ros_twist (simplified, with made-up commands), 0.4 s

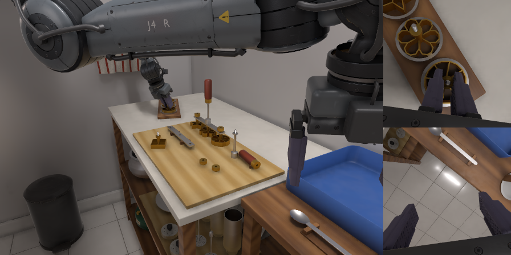R 529 -377 238, 9 13 -99, 96 -28 5, 94. L 238 537 55, 29 41 -86, 82 -58 0, 17. Base. Camera 347 -641 417, 0 92 -38, 100 -1 -3

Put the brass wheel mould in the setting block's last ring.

right_twist: {linear: {x: 0.000, y: 0.000, z: 0.000}, angular: {x: 0.00, y: 0.00, z: 0.00}}
right_gripper: {position: 0.094}
left_twist: {linear: {x: 0.001, y: 0.001, z: -0.001}, angular: {x: 0.00, y: -0.01, z: 0.00}}
left_gripper: {position: 0.046}
cmd_vel: {linear: {x: 0.000, y: 0.000}, angular: {z: 0.000}}
